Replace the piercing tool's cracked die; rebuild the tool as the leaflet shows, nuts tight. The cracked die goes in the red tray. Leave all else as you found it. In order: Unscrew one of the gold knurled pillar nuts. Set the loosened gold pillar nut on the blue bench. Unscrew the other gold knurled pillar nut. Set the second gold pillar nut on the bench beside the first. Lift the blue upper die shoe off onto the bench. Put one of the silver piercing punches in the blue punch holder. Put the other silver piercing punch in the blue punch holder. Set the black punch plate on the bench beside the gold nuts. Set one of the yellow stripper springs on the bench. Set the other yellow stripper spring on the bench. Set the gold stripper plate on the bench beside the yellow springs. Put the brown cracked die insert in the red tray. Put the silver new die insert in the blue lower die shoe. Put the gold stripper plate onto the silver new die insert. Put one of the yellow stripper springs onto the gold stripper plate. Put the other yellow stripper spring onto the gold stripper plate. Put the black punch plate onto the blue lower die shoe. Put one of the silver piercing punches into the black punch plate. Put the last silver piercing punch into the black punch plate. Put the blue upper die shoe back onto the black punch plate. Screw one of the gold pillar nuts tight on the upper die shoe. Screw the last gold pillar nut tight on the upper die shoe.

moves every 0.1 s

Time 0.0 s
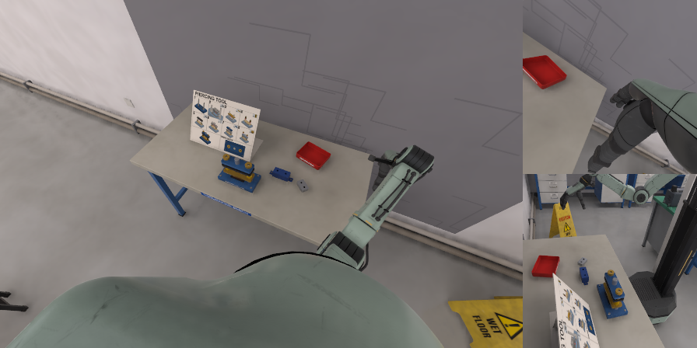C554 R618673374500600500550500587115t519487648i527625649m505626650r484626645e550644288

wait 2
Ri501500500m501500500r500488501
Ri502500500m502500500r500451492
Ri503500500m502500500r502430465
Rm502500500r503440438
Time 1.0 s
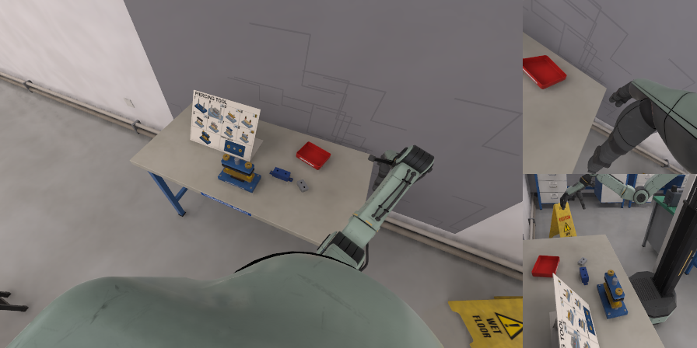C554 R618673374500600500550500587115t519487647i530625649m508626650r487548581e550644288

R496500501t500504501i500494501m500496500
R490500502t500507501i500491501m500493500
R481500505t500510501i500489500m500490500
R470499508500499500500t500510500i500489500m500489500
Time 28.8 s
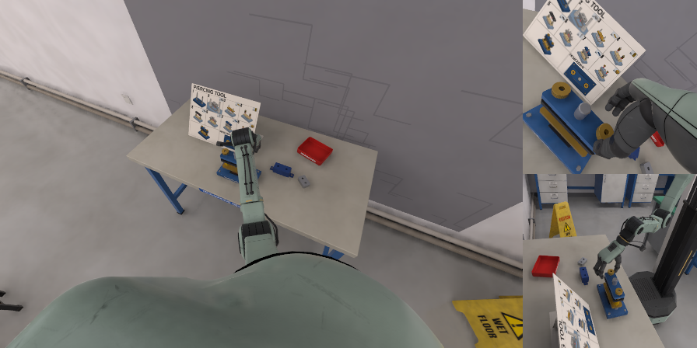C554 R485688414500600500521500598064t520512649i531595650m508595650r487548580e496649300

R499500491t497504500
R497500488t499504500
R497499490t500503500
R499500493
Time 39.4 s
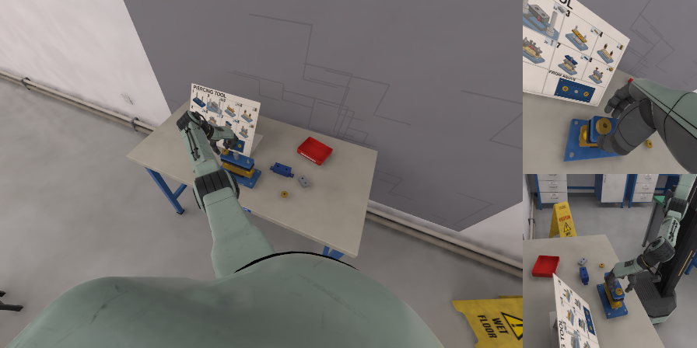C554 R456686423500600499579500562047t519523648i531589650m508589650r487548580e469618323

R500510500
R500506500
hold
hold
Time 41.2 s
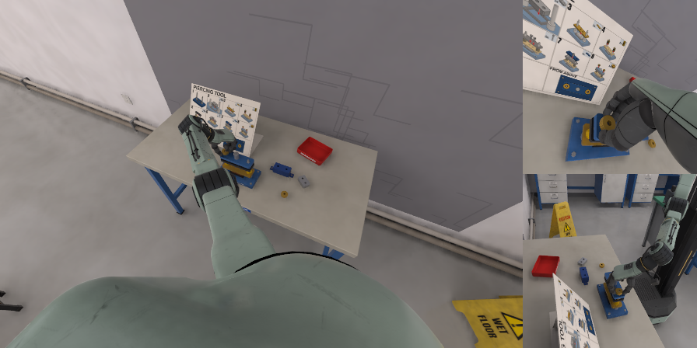C554 R456689423500600500579500562026t519533648i531578649m508578650r487549579e469617323

Rt504533488i498484495m499483493
R500500500t504534488i498484495m499482493r500500496
Rt504536486i497483494m499481492r500500497
Rr500500497
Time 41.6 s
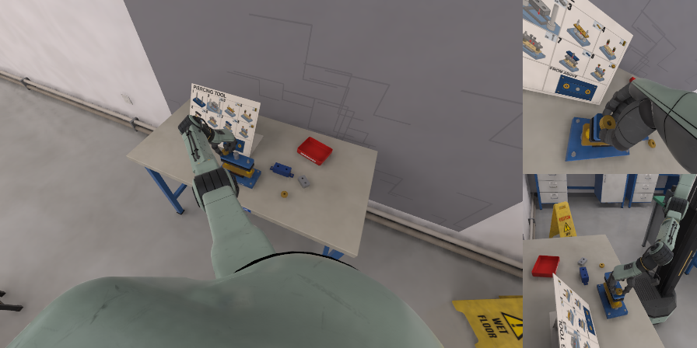C554 R456690423500600500579500562024t520534648i531577649m508577650r487549574e469617323

Rt504537485i497483494m499481492r500501497
Rt504538485i497482494m499480492r500501497
Rt505539484r500501497
R500500500500496500500t505540483i497481493m500479491r500501497
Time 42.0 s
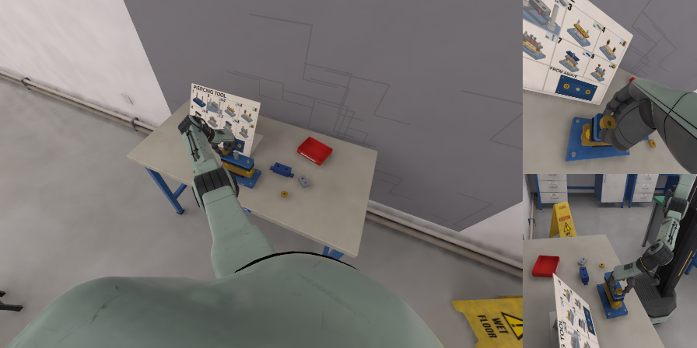C554 R456689423500600500578500562023t520535648i530577649m507577650r487550570e469617323

R500500500500489500500i498480493r500501497
R500500500500482500500t504543481i498479492m500478490r500501498
R500500500500477500500t503544480i497478492r500501499
R500500501501474501500
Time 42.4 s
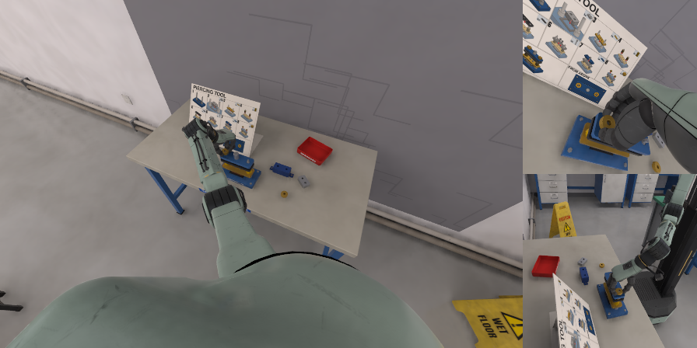C554 R456689423501600500556500583023t521535648i531577649m507577650r487551568e474628317

R500500501500471501500
R500500500500469500500
R500500500500469500500
R500500500500470501500
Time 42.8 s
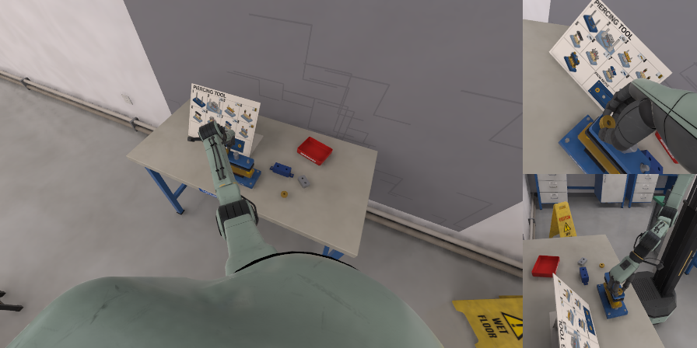C554 R456689423501600500513500599023t521535648i530577649m507576650r487551568e481637311

R500500500500475501500
R500500501500482501500
R500500501500490501500
hold
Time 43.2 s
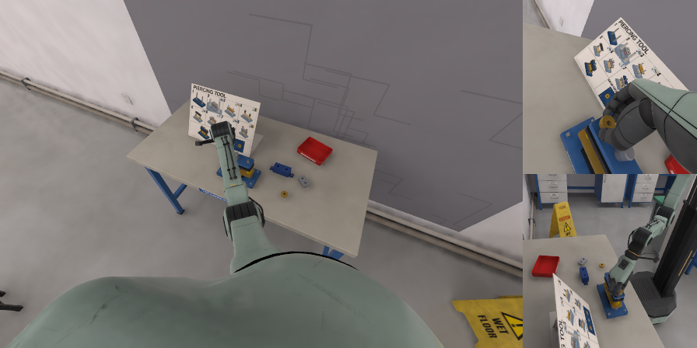C554 R456689423500600500490500599023t521535648i530577649m507576650r487551568e486639311

hold
R503500504500506500500t501534487i498484495m500484493
R506500509500512500500t500512497i499494499m500494498
R509500512500514500500t500501500i500501500m500501500
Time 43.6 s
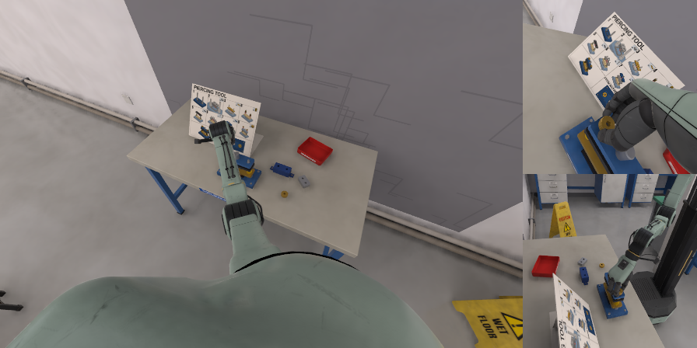C554 R457689424500600500498500600024t521532649i531576649m508574649r487551568e485638312

R512501515501514499500t500502499
R514501516501515499500t499505499i500504500m500504501
R513501516500514500500t499510498m500503500
R509500517501509500500t501512498i500504500m500504500
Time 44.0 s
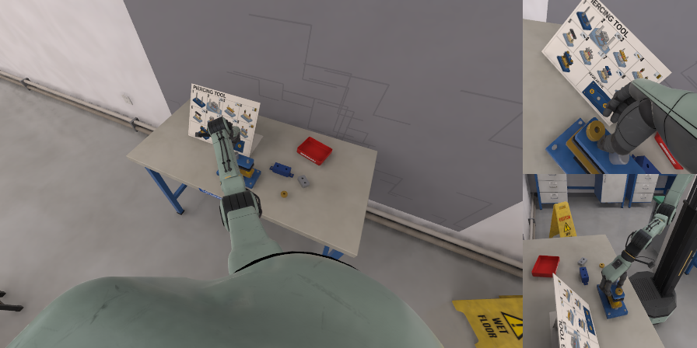C554 R462690429500600499519501598037t516522649i530579649m507578649r487551568e483634316

R504500518t504509498i500507500m500507500r500499503
R496499517t506502499i500510500m500510500r500498507
R490499514t505495500i500512501m500511501r500497508
R484500508t504488501i500512501m501511501r500498507
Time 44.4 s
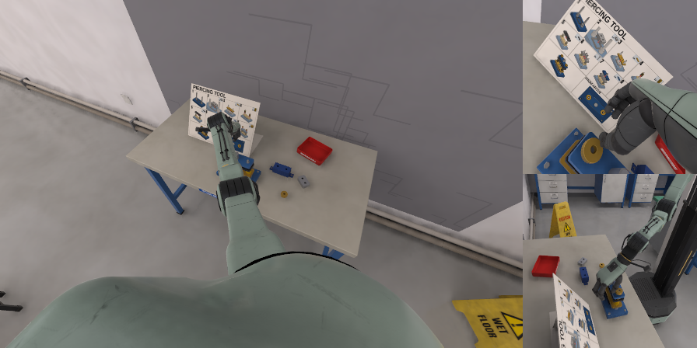C554 R461689436500600500520500598043t518528647i530591650m507589650r487548575e482625322

R480500502t505486501m501508500r500499505
R481501494t505484501i500503500
R486502487t504483501r500500502
R495503481t501483501
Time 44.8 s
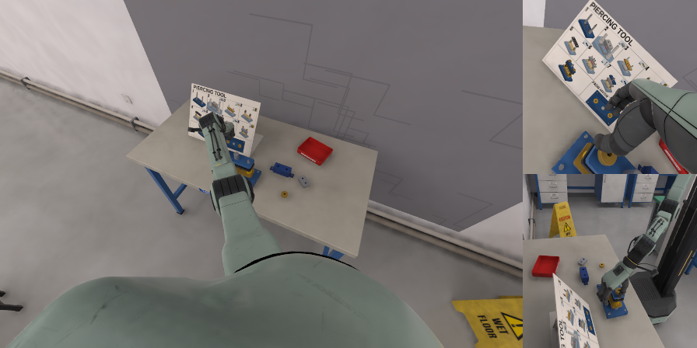C554 R454689434500600500521500598059t525518648i530596650m508595650r487548579e479624322

R504502481t497486500
R512501485t496492500
R517501491t496499500
R518501500t496506500
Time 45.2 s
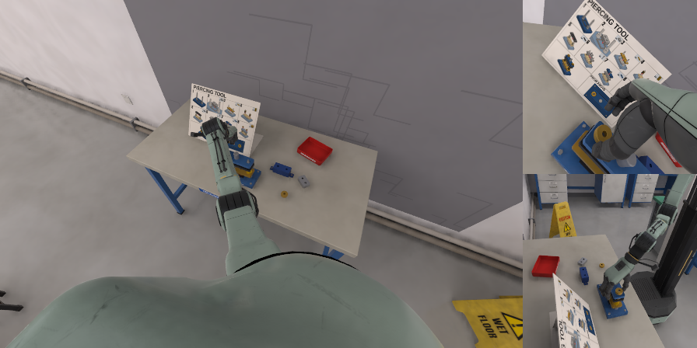C554 R459689429500600501521500598070t521507648i530596650m508595650r487548579e481633316

R516501506t498509500
R510499512t498511500
R504499517t499513500
R496499518t502514500
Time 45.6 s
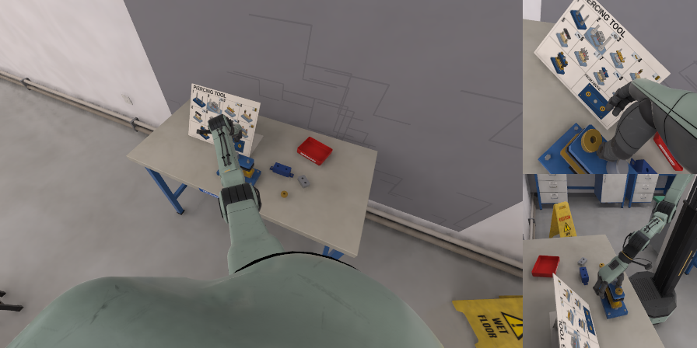C554 R463690434500600500521500598065t513512648i530596650m508595650r487548579e483629320

R487499515t506514500
R480499507t509510501
R477500499t510504501
R480501490t510497501
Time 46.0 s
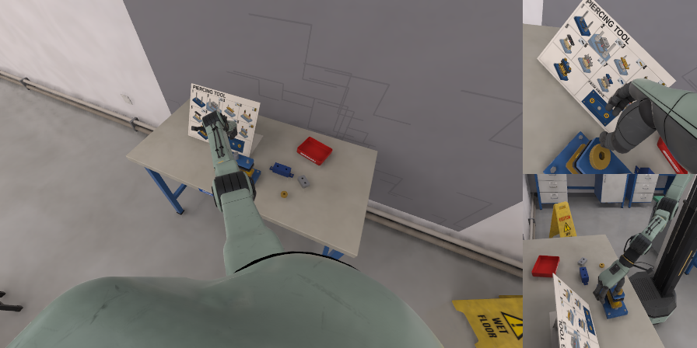C554 R457689436500600500520500598047t517530648i530596650m508595650r487548579e480622324

R487502484t507491501
R498502482t504488501
R508502483t499486501
R515502487t495487501
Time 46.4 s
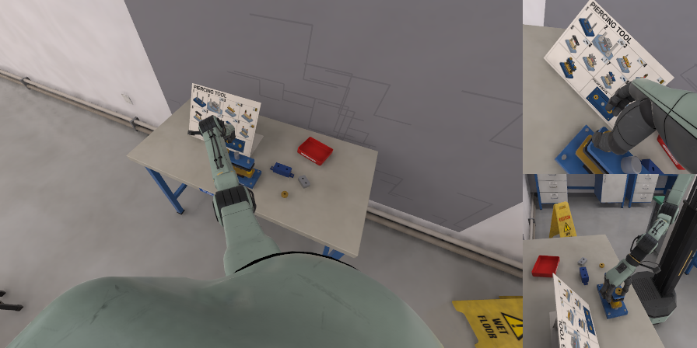C554 R456689430500600501521499598058t530519649i530596650m508595650r487548579e480630318

R519502493t492489500
R521501502t490495500
R519501510t489502500
R510500516t491507500
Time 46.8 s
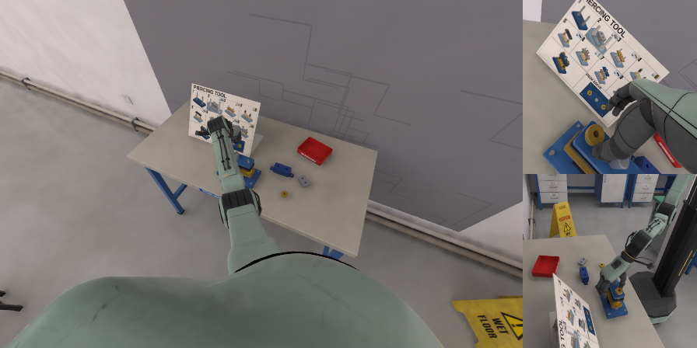C554 R462689430500600500521500598072t520505649i530596650m508595650r487548579e484632317

R500500518t495511500
R489499515t499511500
R483499510t504511500
R480499503t509508501
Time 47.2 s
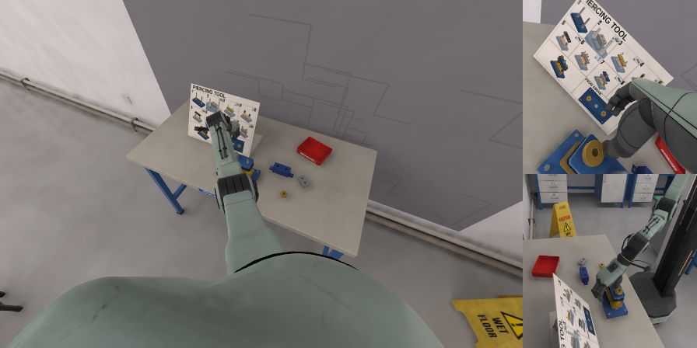C554 R459689437500600500520500598055t508521647i530596650m508596650r487548579e481623323

R478500495t513503501
R481501487t514496502
R488503481t513489502
R500504479t508484502
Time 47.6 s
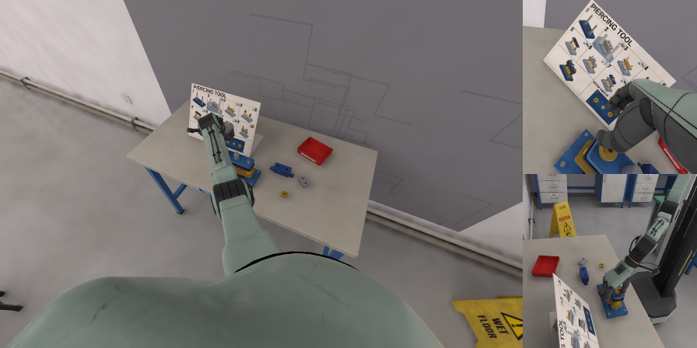C554 R454688432500600500521500598050t526527648i530596650m508595650r487548579e479626320

R512504482t501483501
R519502490t497488500
R521501498t493492500
R520502506t492498500
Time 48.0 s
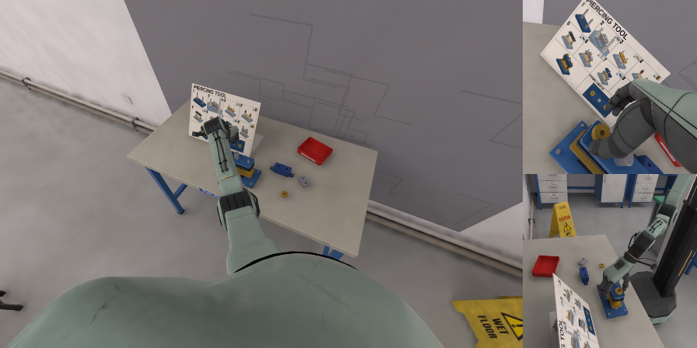C554 R459689429500600500521500598069t528508649i530596650m508595650r487548579e482633316

R514501513t491504500
R505499517t493509500
R496499517t496514500
R487499514t501515500
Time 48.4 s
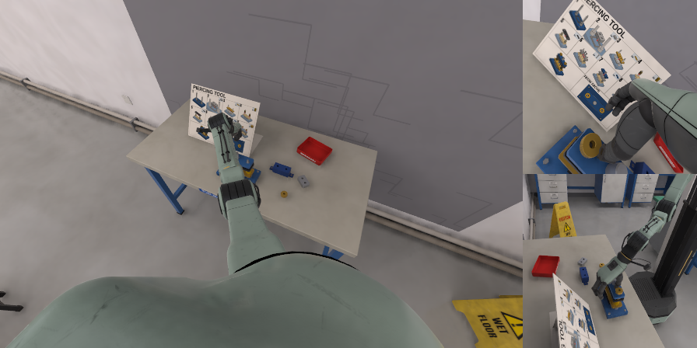C554 R462689435500600500520500598068t510509648i530596650m508596650r487548579e483627321

R480499509t506515500
R479500500t509510500
R478500491t515504501
R485501484500501500500t513495502
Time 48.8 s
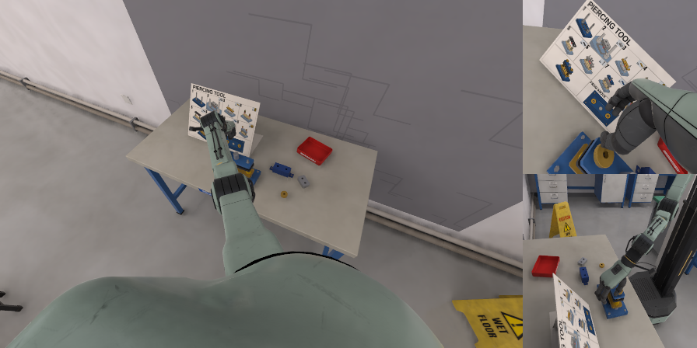C554 R454688435500600500520500598046t520531647i530596650m508596650r487548579e479623323

R495502480t509489502
R508503482t503486502
R514503486t498486501
R512502492t493489501
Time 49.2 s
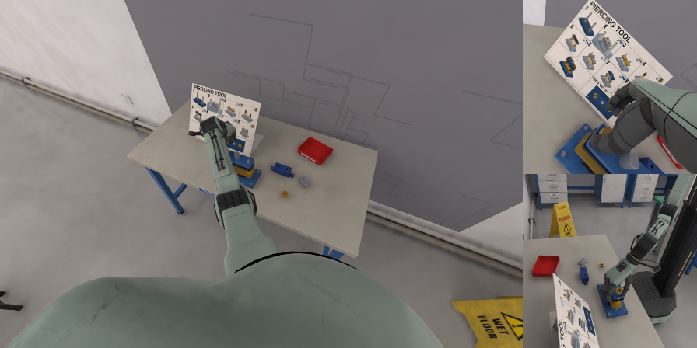C554 R456688429500600501521499598059t531518649i530596650m508596650r487548579e481632316

R508501497t492493500
R504501500t490498500
Rt490502500
R503500500t491505500
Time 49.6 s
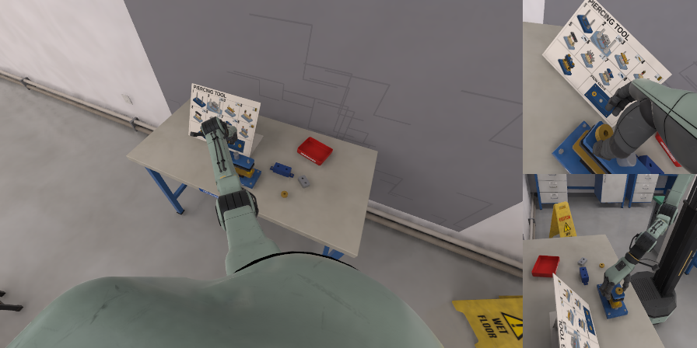C554 R458689428500600500521500598068t520509649i530596650m508596650r487548579e482633316

R508499502t494507500
R514498504t497508500
R514498510t498509499
R509499514t500510499
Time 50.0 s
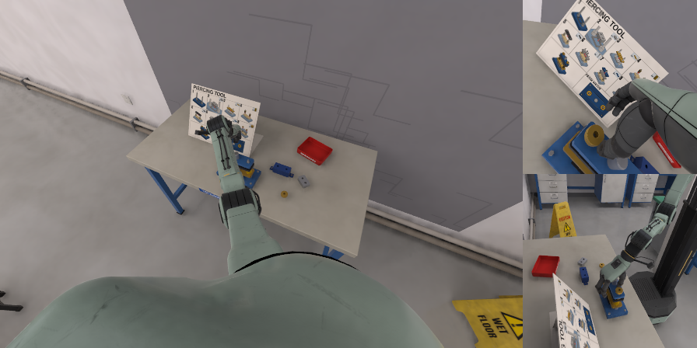C554 R462688431500600500521500598063t514513648i530596650m508596650r487548579e483632317

R500500516t503508499
R492500515t504506500
R485499510t506504500
R481499504t508502501
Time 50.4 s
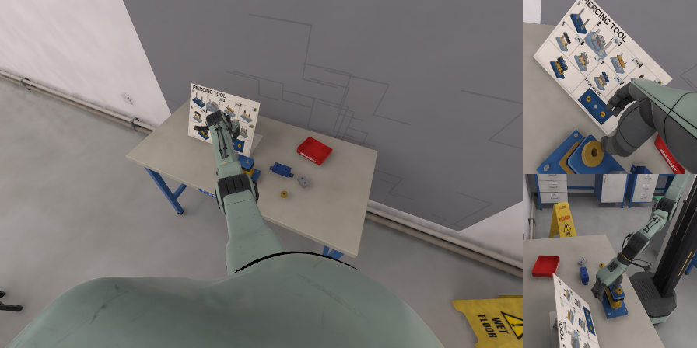C554 R459688437500600500520500598052t513525647i530596650m508596650r487548579e481623323

R480500496t509498501
R482502489t509493502
R489503483t507489502
R499503480t503486502
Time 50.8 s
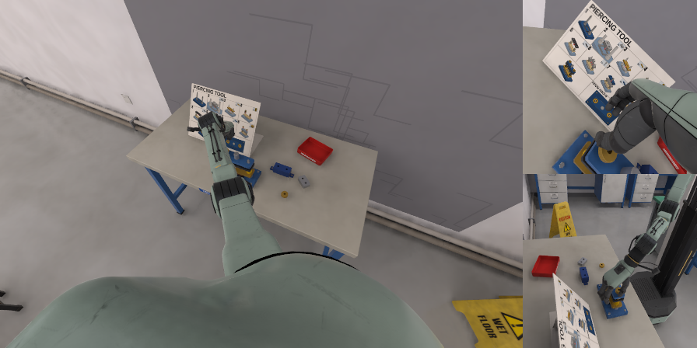C554 R454687433500600500521500598052t526524649i530596650m508596650r487548579e479625321

R509503482t499486501
R515503487t495488500
R518502494t493493499
R520502502t492500499
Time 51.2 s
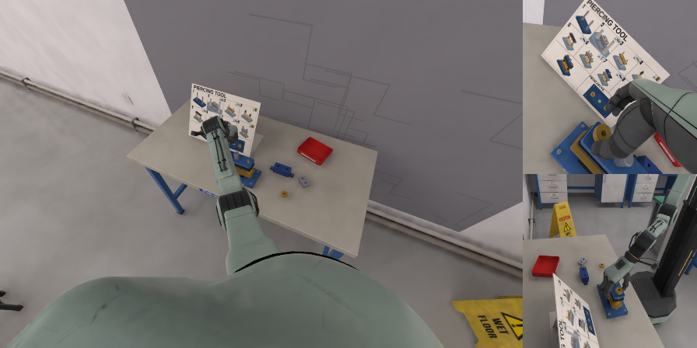C554 R460688429500600500521500598070t522507649i530596650m508595650r487548579e482633316

R516501509t494504500
R508500514t496507500
R500500515t500508500
R492500514t503508500
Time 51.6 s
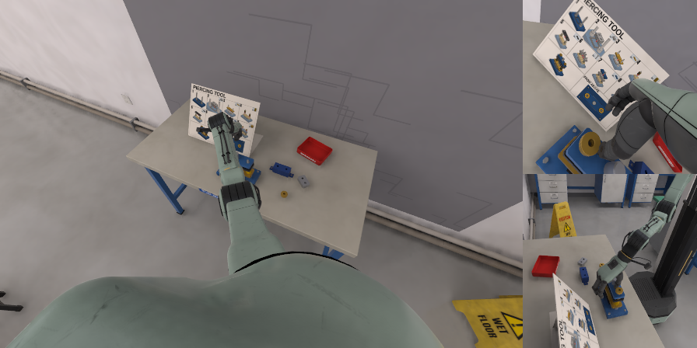C554 R462688435500600500521500598064t513513648i530596650m508596650r487548579e483628320

R485500510t506508501
R480501504t508505501
R480502496t509500501
R482503488t508494501
